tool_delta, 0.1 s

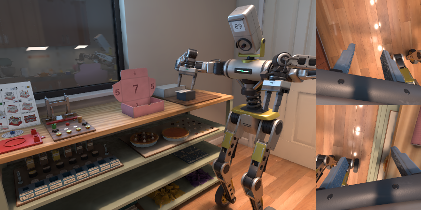R 167 255 1351, -23 96 -15, -84 -11 54, 84. L 477 279 882, -22 96 -16, -20 11 97, 51. Base. Camera 453, -1 27 96, 100 4 0

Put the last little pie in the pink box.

R451539491499499506500 L500500500 B500500500
